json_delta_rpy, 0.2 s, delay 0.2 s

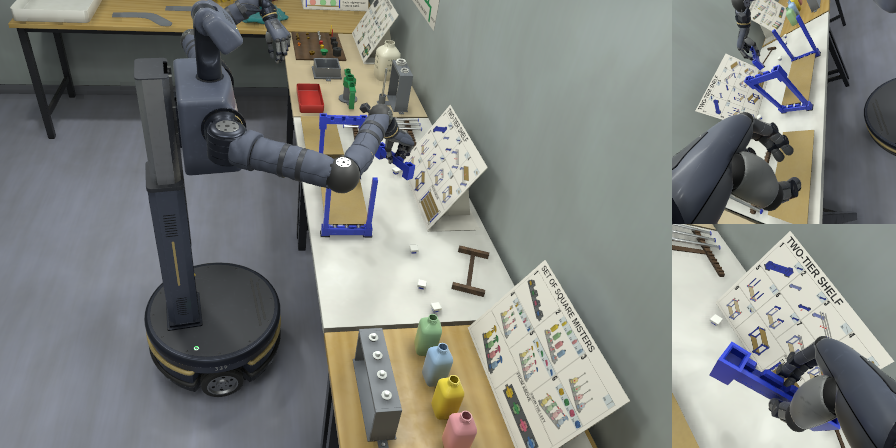R 630 -103 221, 0 2 -100, 95 33 1, 15, tips 15 30 124, 24 60 126, 6 60 125, -10 42 56, -22 42 51. L 330 469 338, 0 -1 -100, -42 91 -1, 28, tips 15 -26 124, 23 -68 125, 7 -68 126, -10 -40 66, -21 -39 60. Base. Camera -43 -1562 1222, 25 73 -63, 96 -26 8

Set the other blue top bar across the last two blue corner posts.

{"right": {"position": {"x": -22.5, "y": -12.1, "z": 17.5}, "rotation": {"roll": 0.3, "pitch": -0.2, "yaw": 7.8}, "grip": 0.00}}
